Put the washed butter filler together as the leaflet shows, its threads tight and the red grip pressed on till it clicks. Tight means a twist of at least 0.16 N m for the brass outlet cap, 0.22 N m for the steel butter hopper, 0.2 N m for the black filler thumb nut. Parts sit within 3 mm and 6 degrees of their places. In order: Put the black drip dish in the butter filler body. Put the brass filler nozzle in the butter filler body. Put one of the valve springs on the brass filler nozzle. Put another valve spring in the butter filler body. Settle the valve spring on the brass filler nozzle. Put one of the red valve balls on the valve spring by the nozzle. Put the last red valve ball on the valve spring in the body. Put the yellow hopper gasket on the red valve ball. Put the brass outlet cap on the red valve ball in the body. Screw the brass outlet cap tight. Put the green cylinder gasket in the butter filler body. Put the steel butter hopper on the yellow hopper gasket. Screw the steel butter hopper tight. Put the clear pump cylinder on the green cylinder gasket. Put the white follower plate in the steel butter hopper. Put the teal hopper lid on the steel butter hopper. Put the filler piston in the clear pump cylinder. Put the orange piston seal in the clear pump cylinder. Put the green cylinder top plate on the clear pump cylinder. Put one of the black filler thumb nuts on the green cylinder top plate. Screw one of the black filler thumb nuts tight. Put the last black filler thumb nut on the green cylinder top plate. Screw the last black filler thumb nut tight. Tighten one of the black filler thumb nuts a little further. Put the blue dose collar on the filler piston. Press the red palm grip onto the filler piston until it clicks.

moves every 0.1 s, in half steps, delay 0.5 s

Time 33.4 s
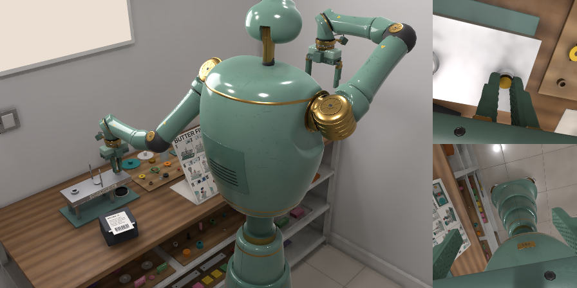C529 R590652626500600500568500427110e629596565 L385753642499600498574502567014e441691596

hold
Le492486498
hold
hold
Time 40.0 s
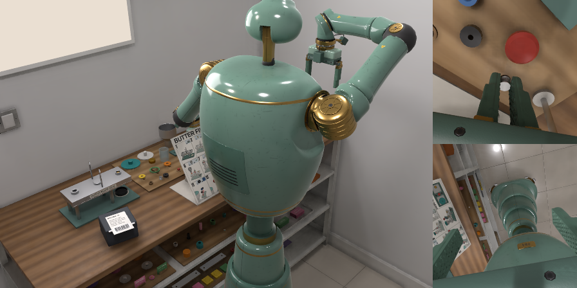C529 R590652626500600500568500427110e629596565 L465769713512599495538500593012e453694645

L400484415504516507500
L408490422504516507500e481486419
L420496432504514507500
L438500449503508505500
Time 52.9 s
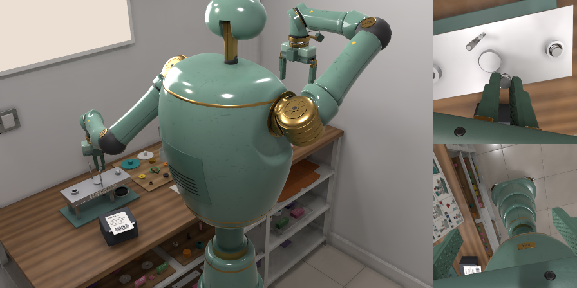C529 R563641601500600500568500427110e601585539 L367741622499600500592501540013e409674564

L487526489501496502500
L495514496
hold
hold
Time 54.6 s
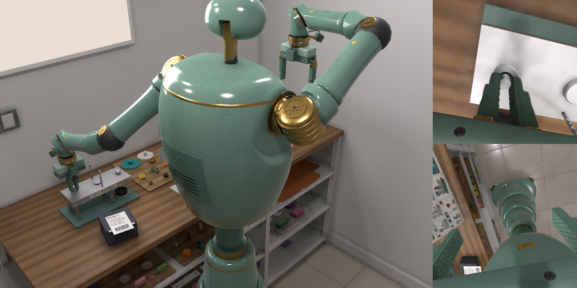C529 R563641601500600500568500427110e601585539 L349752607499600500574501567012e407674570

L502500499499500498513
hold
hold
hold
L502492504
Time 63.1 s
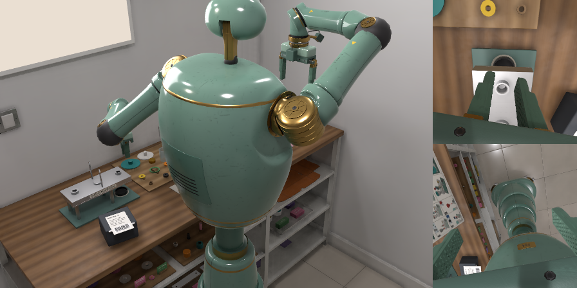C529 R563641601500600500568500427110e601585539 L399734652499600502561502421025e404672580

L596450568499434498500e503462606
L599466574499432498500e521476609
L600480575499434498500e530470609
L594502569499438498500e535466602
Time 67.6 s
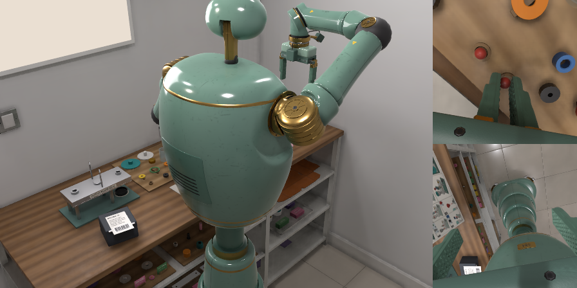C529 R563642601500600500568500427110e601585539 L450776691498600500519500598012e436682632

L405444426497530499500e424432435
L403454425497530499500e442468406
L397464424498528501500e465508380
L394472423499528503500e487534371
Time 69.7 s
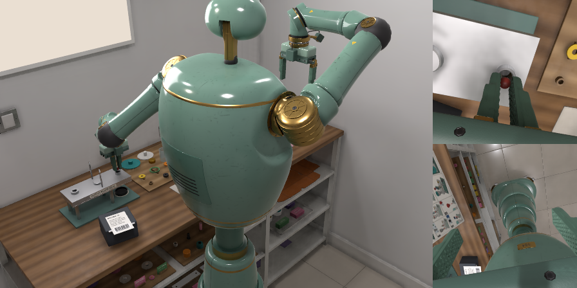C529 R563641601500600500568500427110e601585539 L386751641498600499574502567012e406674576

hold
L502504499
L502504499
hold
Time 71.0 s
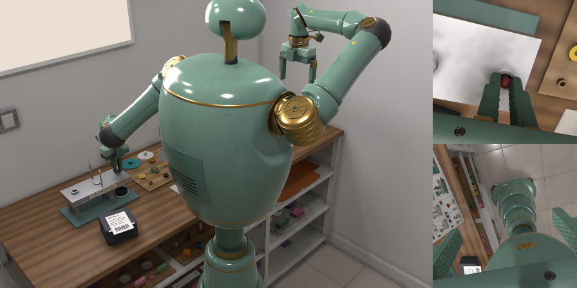C529 R563641601500600500568500427110e601585539 L386754642499600499574501567026e407675577

L527462549500518500500
L538460570500524500500
L548456588500530500500
L557456597500534500500e498490581
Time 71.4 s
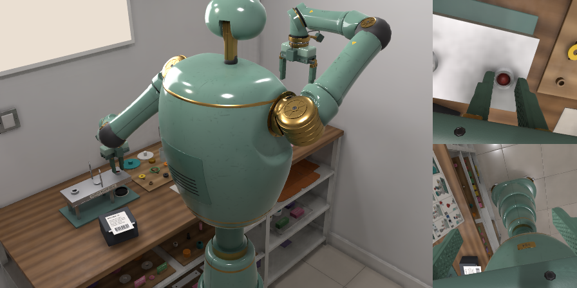C529 R563641601500600500568500427110e601585539 L386752642499600499575501566026e406674577

L561456599500534500500e506492587
L566462596500534500500
L573468592502536499500
L576478582502534499500
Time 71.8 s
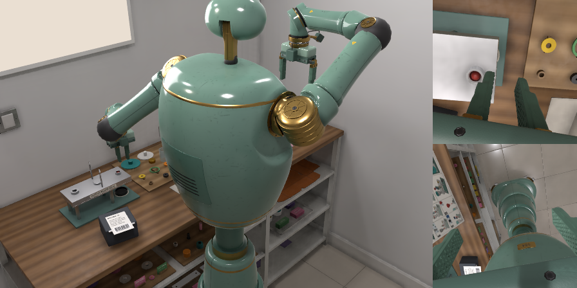C529 R563641601500600500568500427110e601585539 L392745654499600499584501555026e404672584

L575490566500528500500
L572510549500526500500
L572534532502526499500
L572558515502528499500
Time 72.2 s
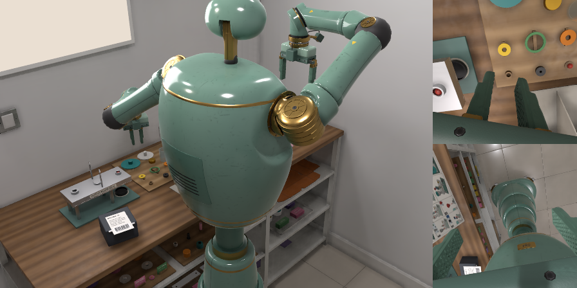C529 R563641601500600500568500427110e601585539 L408736677499600499596501528026e405669607

L572582502502532499500
L566596492502534499500
L559602484500534500500
L553596480500530500500
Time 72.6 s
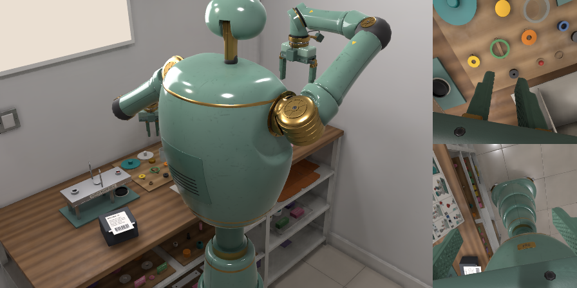C529 R563641601500600500568500427110e601585539 L421737688498600499599502510026e409668618

L545584482501526497500
L533564485502520499500
L523546488502510499500
L514526492
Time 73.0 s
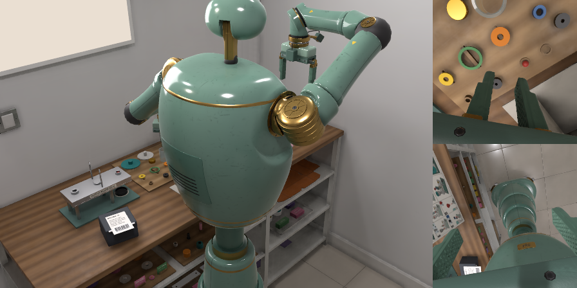C529 R563641601500600500568500427110e601585539 L437757688498600499599502484026e422678623

hold
L501502497
hold
hold
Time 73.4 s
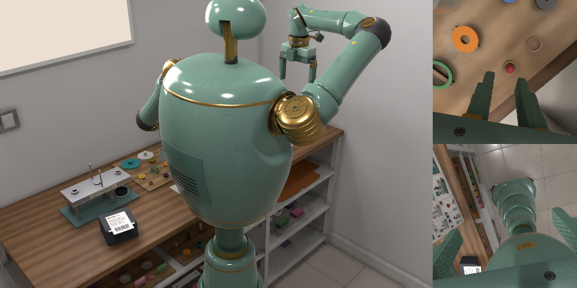C529 R563641601500600500568500427110e601585539 L444772685499600499595501470026e430684623

hold
L500512500
L501526502500502500500
L501532502
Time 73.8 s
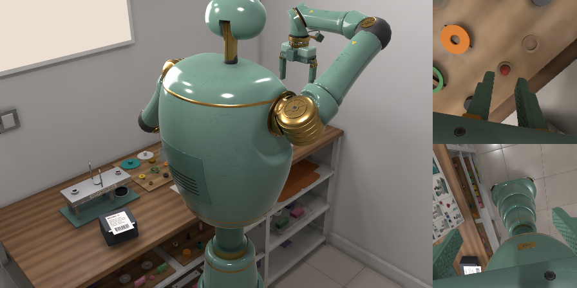C529 R563641601500600500568500427110e601585539 L445773685499600500595501470026e431685623

L500530500
L499522498
L499514498
L500506500
hold
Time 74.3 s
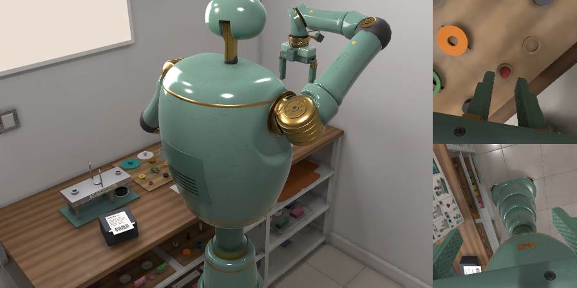C529 R563641601500600500568500427110e601585539 L445776685499600499595501469026e433686624

hold
L500498500501500502482
hold
L499500498500500500500
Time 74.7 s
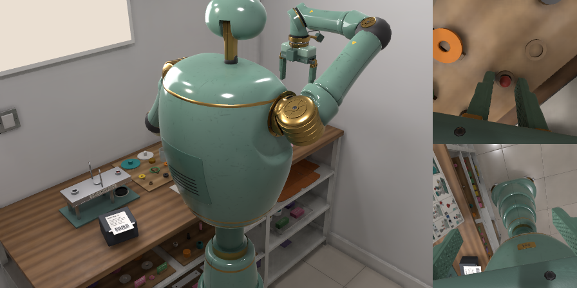C529 R563641601500600500568500427110e601585539 L445781685499600499595501469026e437687626

L499500498
L499496498
L494482494500496500500
L485466490500492500500
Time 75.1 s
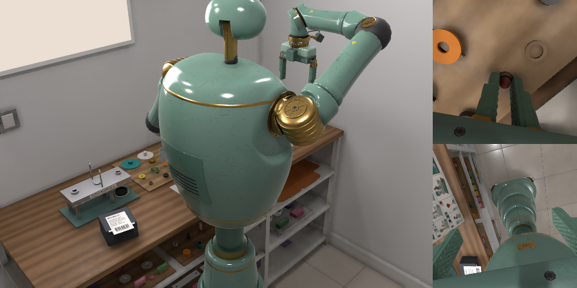C529 R563641601500600500568500427110e601585539 L445781685498600500595501469012e437687625

L469450476500486500500e441488462
L452438462499480498500e424480448
L436428448499476498500
L426422440499472498500
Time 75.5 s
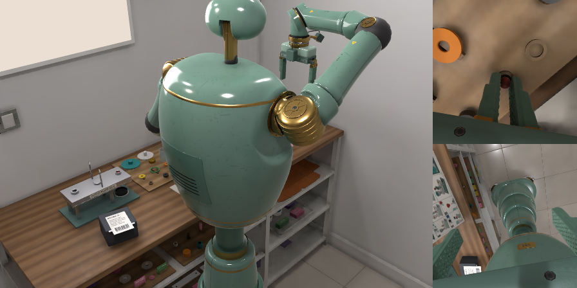C529 R563641601500600500568500427110e601585539 L445780685499600500595501470012e435687624

L419422435498470501500
L415428432498470501500
L411440428499470498500e446458418
L406452423499470498500e460464413
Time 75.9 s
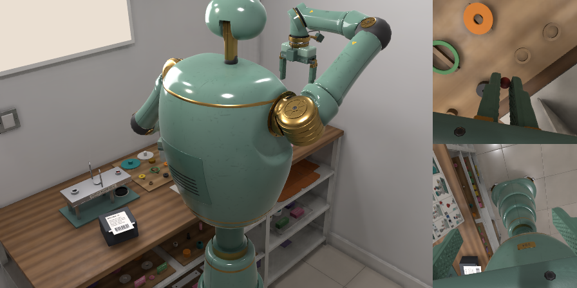C529 R563641601500600500568500427110e601585539 L436767677499600500599501483012e420682614

L401466422500470500500e481486406
L398478421498470501500e508516405
L397488419498470501500e522526411
L395498416498470501500e525520425
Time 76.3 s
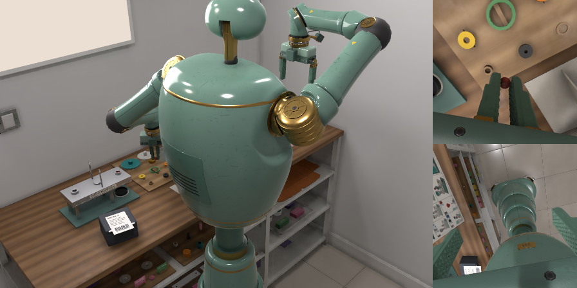C529 R563641601500600500568500427110e601585539 L421753665499600500600501502012e407674602

L395502416498470501500e521514438
L397504415499470503500e522514452
L397506415501468502500e513504461
L397506415500468500500e504492473
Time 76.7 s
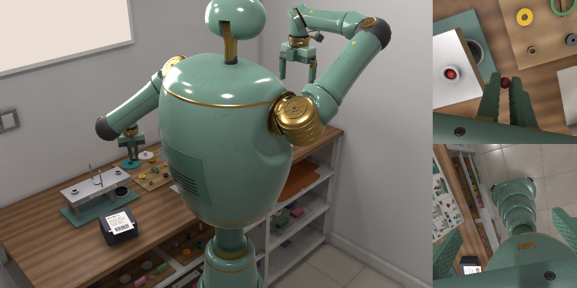C529 R563641601500600500568500427110e601585539 L397746647499600500597501526012e404672578

L399506418500470500500e494488485
L403508421498472501500e493488495
L414512430499476503500
L433514443499480503500
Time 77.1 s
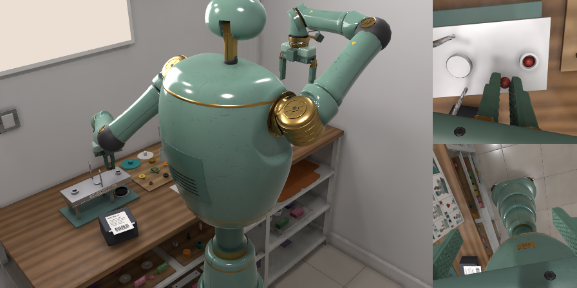C529 R563641601500600500568500427110e601585539 L376746629499600500588501547012e408674567

L454518461
L474520478500496500500
L490514490500498500500
hold
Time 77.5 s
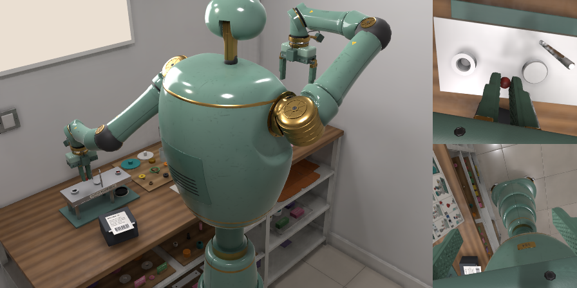C529 R563641601500600500568500427110e601585539 L357747615499600499579501562012e407672566

hold
hold
L500502500
L500506500
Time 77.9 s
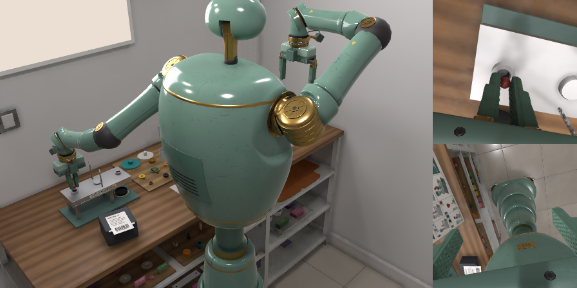C529 R563641601500600500568500427110e601585539 L349750608499600499574501567012e405671569

L500508500
L500506500
L500506500
L499506498
L499504498
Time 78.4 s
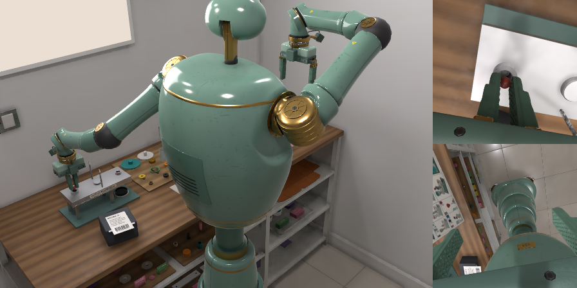C529 R563641601500600500568500427110e601585539 L349751607499600499574502567012e405671569

L500504500
hold
hold
hold
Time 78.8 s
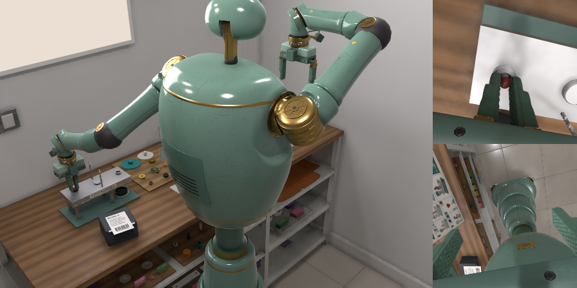C529 R563641601500600500568500427110e601585539 L349753608499600499574502567012e405672570

L500500500500500500531
hold
hold
hold
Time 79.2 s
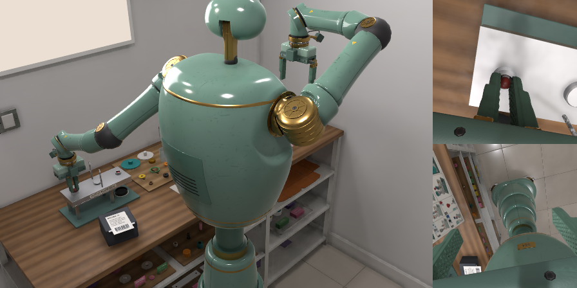C529 R563641601500600500568500427110e601585539 L349753608499600499574502567012e405672571

L504490503
L508476507500502500500
L519462519
L533450536500504500500e506500481
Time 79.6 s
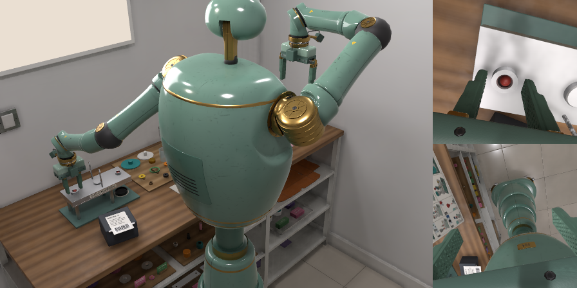C529 R563641601500600500568500427110e601585539 L349753608499600499574502567043e405672571

L546442552500504500500e509506488
L558434564500504500500e508510498
L564432572499506498500e505512509
L569438576499506498500e496504518
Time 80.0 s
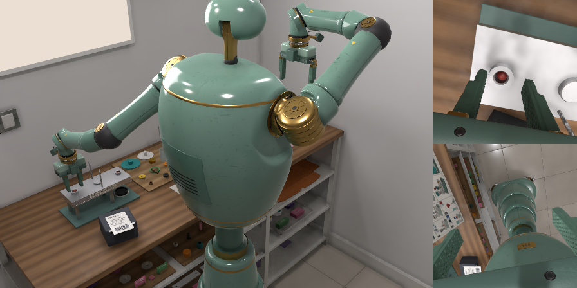C529 R563641601500600500568500427110e601585539 L351749610499600499574502567043e405671568

L569452576499506498500e491496525
L569474576e491498534
L567500577501504497500e499510544
L566526576502506499500e507522551
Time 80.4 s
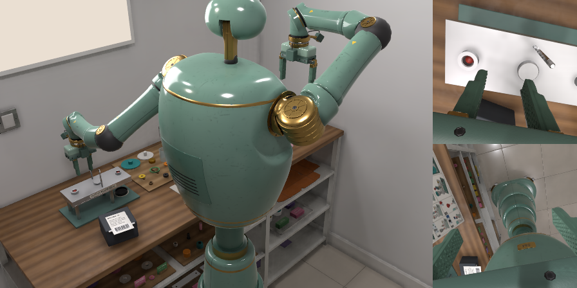C529 R563641601500600500568500427110e601585539 L360737621498600499576502565043e407672566

L563548570500506500500e518532554
L560570565500506500500
L557584563502506499500e528534560
L553592560502506499500e531530561
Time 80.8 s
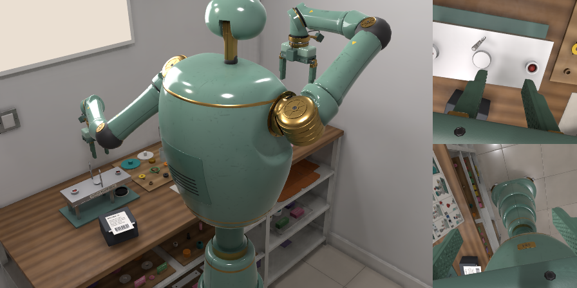C529 R563641601500600500568500427110e601585539 L375730637498600499578502562043e406672571

L549594557500506500500
L550592555501506502500
L546582550503504501500
L538570541503504501500
